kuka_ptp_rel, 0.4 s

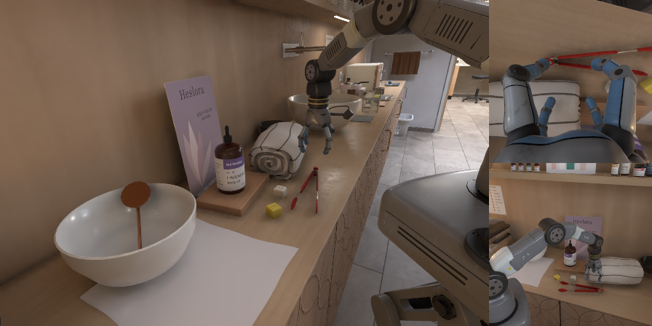R joints -9 58 64 -2 55 -91, 524 71 128, 4 -2 -100, -19 98 -3, 80, tips 0 -47 123, 47 0 123, 0 47 123, -47 0 123. Torso joints 289. Camera -199 458 407, 90 -19 -38, -22 -97 -5

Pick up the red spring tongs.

PTP_REL {A1 -0.37, A2 0.69, A3 1.20, A4 -0.07, A5 -1.85, A6 0.46}
GRIP(81.1)
